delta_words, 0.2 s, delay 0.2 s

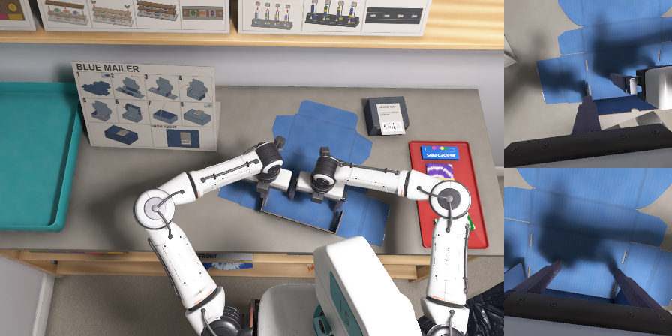R 203 1310 431, 1 100 -1, 96 -1 -27, 128. L 47 1238 435, 0 100 -1, 96 0 -28, 0. Base. Camera 2127, 1 92 39, 100 -1 0

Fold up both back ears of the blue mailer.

R right 37 up 58 away 18 tipaway 0 close 40 L left 23 up 14 away 60 tipaway 0 open 15 B500500500
